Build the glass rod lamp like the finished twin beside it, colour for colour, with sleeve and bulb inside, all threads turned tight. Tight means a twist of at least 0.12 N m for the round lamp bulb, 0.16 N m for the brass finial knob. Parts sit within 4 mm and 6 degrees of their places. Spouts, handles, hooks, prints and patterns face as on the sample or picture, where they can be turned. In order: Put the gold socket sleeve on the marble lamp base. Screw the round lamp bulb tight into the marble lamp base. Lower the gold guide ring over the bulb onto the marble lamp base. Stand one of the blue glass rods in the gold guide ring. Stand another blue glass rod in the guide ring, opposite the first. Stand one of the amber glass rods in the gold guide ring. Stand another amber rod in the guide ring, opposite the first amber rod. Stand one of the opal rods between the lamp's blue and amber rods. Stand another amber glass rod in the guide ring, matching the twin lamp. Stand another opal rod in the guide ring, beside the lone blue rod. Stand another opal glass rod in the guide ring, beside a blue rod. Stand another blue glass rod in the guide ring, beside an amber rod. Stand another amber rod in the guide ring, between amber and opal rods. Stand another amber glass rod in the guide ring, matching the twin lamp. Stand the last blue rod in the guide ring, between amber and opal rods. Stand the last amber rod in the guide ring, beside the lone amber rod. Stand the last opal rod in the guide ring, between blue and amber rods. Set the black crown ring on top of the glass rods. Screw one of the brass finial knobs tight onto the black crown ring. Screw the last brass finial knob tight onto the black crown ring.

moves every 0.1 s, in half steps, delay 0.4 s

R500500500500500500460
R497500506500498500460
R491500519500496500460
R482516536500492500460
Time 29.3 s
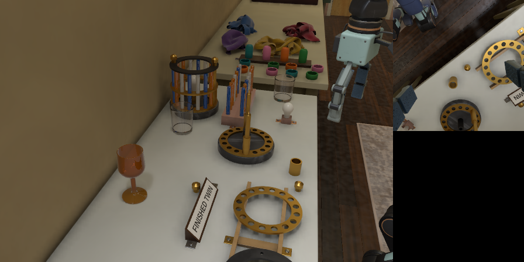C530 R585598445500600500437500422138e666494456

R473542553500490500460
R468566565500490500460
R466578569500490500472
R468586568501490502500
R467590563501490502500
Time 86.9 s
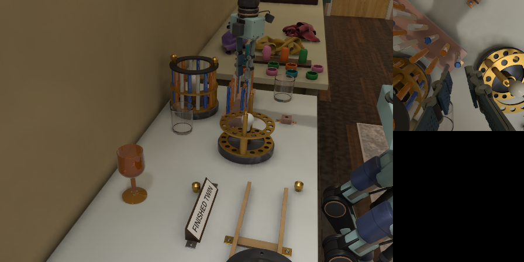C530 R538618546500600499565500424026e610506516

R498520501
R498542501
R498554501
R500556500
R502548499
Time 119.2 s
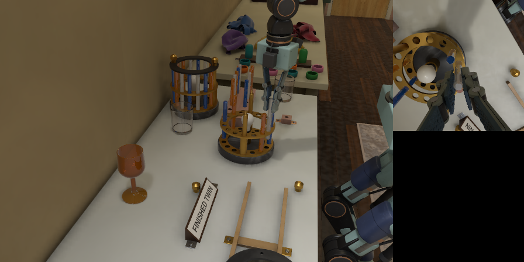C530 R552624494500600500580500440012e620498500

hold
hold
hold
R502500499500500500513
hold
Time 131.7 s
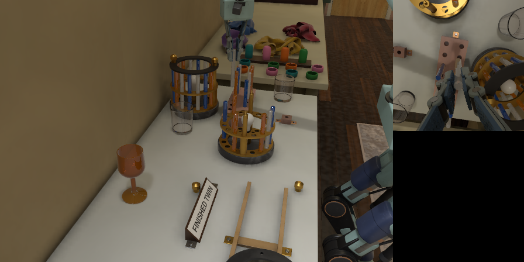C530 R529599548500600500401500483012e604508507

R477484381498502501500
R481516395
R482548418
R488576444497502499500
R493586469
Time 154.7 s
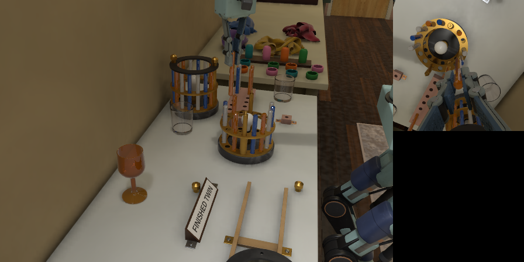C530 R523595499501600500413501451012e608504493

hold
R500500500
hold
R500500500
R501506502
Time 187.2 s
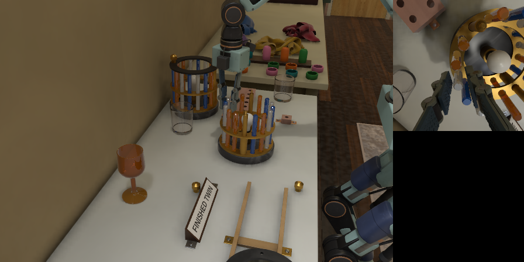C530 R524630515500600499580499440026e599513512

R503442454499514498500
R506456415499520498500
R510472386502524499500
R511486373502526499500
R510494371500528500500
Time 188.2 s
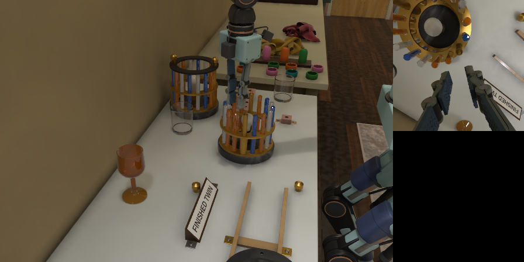C530 R527611474500600500555500416026e606506495

R509522369498534501500
R511524373498532501500e486528429
R510530374498532501500
R510534374498532501500
R510540378498530501500
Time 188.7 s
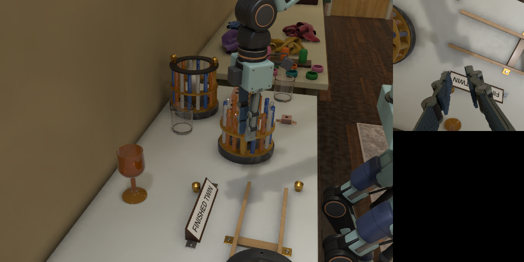C530 R530615442501600500529500404026e602510479

R509548381500528500500
R510558390500526500500
R507570405498524501500
R504570435497518502500
R501562469498510501500
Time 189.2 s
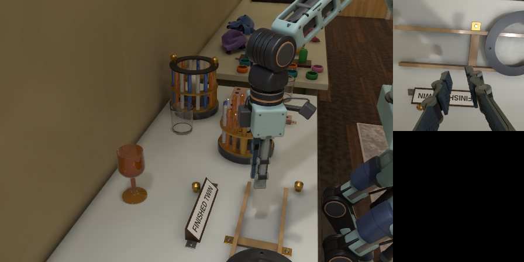C530 R533626408501600500500500400026e597523458

R499540494498506501500
R500516500
hold
hold
hold
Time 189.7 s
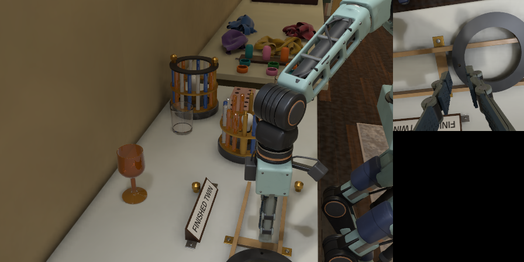C530 R535642393501600500485500401026e594537447

R498522501500498500517
R498544501
R497560499
R500558500
R500548500
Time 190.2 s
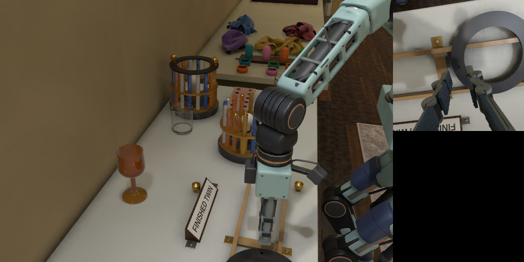C530 R535645393501600499486500401030e594537447

R500534500
R499516498
R500504500
hold
hold
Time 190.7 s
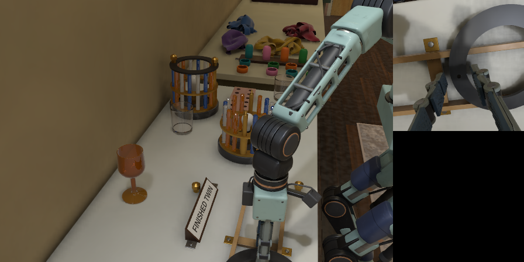C530 R534658393501600500486500401043e591544445

R500500500501500502460
R500500500501500502460
R500500500500500500460
hold
hold
hold
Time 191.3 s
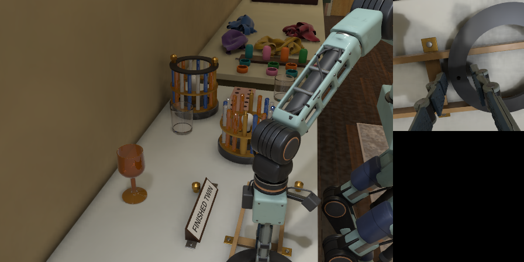C530 R535658393500600500486500401032e591544444

R500498500
R500480500
R501456502
R502432515
R502420536
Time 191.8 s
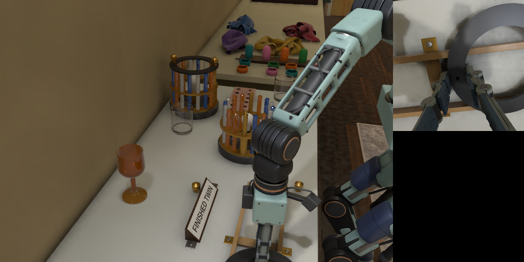C530 R534658393501600500486500401027e591544444

R504420567
R507426591499502498500
R507432607499504498500
R507438612500504500500
R508446616502504499500
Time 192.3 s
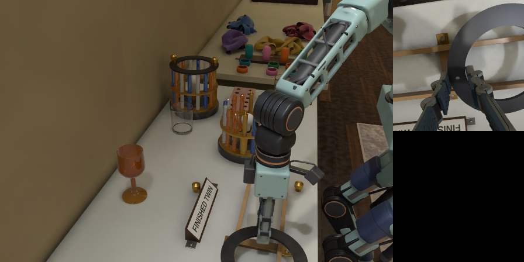C530 R535641401500600500486500401027e595531452

R508450616
R508456616501504497500
R507456619
R508460620500504500500
R508462620
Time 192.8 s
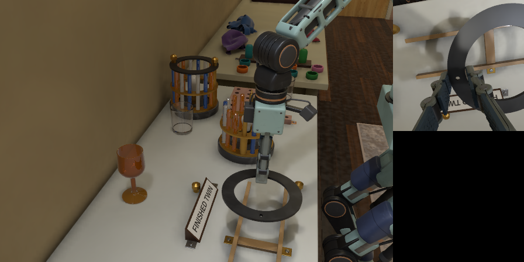C530 R537625431500600499483499401027e604512470

R507466619502504499500
R508468620502504499500
R508472620500504500500
R509474622500504500500
R508478625
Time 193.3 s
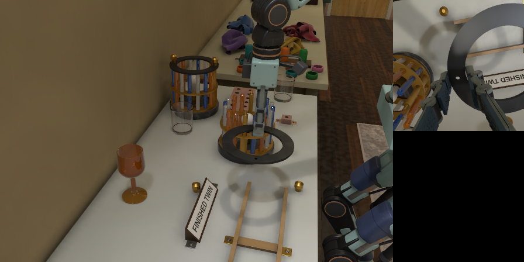C530 R539614467500600499479499402027e613502485

R507480623500502500500
R508488625502504499500
R509496622
R506512605500502500500
R504526579500502500500
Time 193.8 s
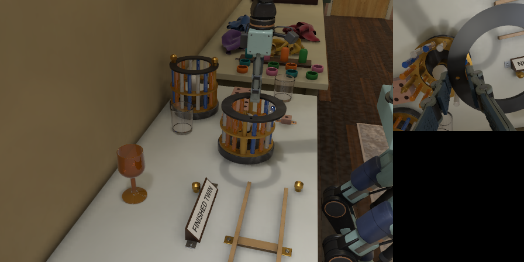C530 R541607501500600499477499403027e620498496

R502534543
R502534515
R501520502
hold
R500498500498502501500
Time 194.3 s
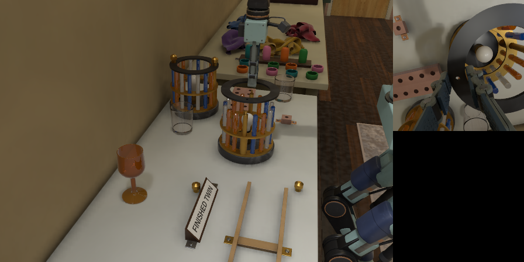C530 R542612522501600499475499403027e617500503

hold
hold
R501506497500498500500
R501514497
R499516498
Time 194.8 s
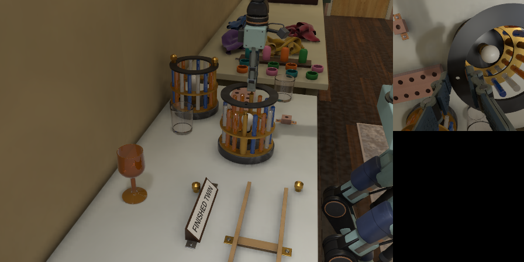C530 R542615523500600499474500403027e616500503

R499514498499500503500
R500512500
R500512500
R500512500
R500512500
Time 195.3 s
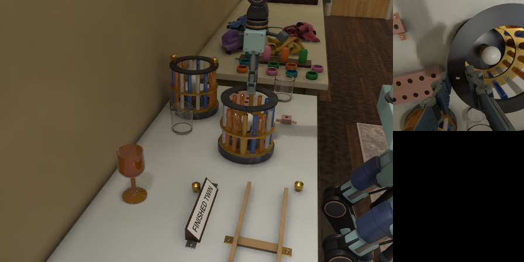C530 R542618522500600500475500403027e614501503

hold
hold
R500502500500500500513
hold
hold
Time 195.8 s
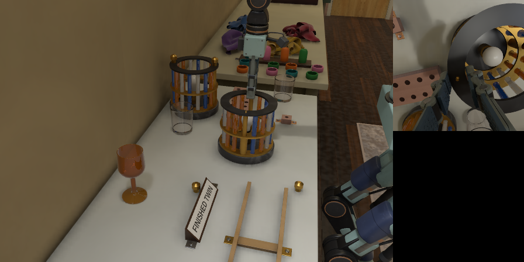C530 R542621522499600500475500403027e613502503

hold
R500496500
R500474500
R502450499
R504434495500496500500
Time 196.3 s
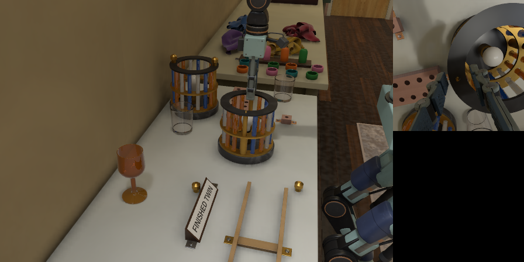C530 R542621522499600500475500403040e613502503

R505432485500492500500
R514446460499488498500
R526464429499484498500
R535486405500480500500
R541504392500478500500
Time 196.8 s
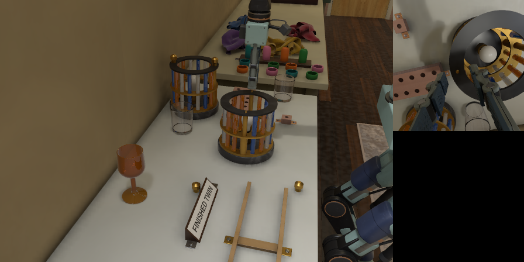C530 R543607520499600500479500402040e620498502

R542520390500478500500
R540530391499476498500
R539538392499476498500
R537546397499476498500
R536554400499476498500
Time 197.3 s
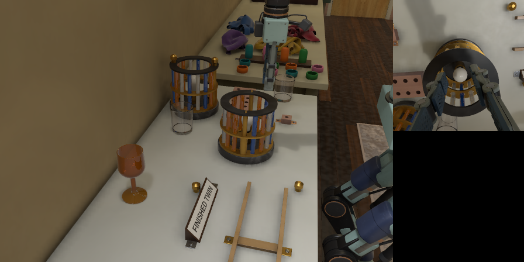C530 R553606493499600500498500400040e631494496

R536562403498476501500
R534572411498476501500
R532580421497478499500
R522586439497482499500
R515586459498484501500
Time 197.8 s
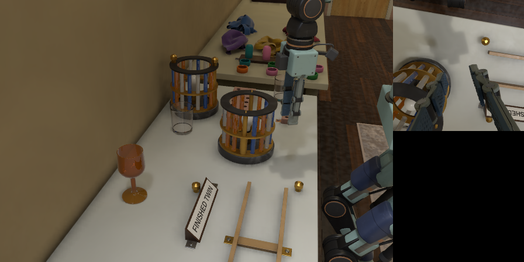C530 R563619468500600500519500402040e629495490

R508572479500488500500
R503550494
R500524500
R498508501498500501500
R498500501
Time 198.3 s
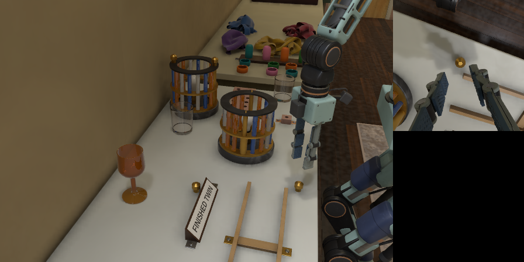C530 R569642453500600500535500406040e615502482

hold
R500502500
R500518500
R500538500
R500552500
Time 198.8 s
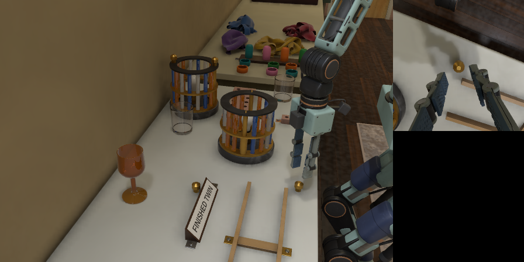C530 R569645453500600500535500406040e613503481

R500554500
R500544500
R500530500
R502516499
hold
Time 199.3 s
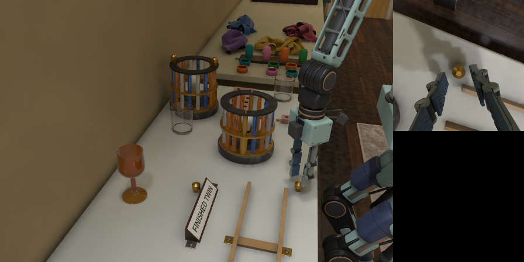C530 R569656453500600500535500406040e605508478

hold
hold
R500500500500500500460
hold
hold
hold
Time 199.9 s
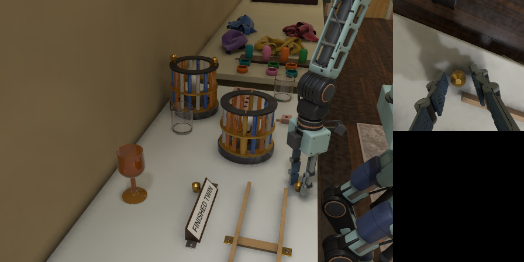C530 R569659453500600500535500406040e603511476

hold
hold
hold
hold
R500486500500498500500
